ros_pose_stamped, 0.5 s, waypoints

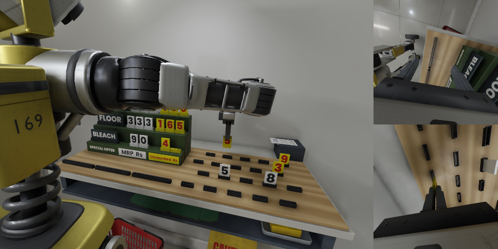R 488 -452 124, 0 0 -100, -99 17 -1, 5. L 348 204 184, 0 0 -100, 98 -18 0, 80. Base. Camera -298 -344 399, 96 10 -28, 11 -99 2
right_pose: {position: {x: 0.4878, y: -0.4522, z: 0.1237}, orientation: {x: -0.644, y: 0.765, z: -0.003, w: 0.001}}
right_gripper: {position: 0.0047}
left_pose: {position: {x: 0.3484, y: 0.2037, z: 0.1839}, orientation: {x: -0.767, y: -0.641, z: 0.001, w: 0.000}}
left_gripper: {position: 0.0803}
base: {forward: 0.0000, left: 0.0000, turn_left: 0.000}

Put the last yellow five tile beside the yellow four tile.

right_pose: {position: {x: 0.4242, y: -0.3667, z: 0.1730}, orientation: {x: -0.644, y: 0.765, z: -0.007, w: 0.006}}
right_gripper: {position: 0.0000}
left_pose: {position: {x: 0.3483, y: 0.2037, z: 0.1839}, orientation: {x: -0.767, y: -0.641, z: 0.001, w: 0.000}}
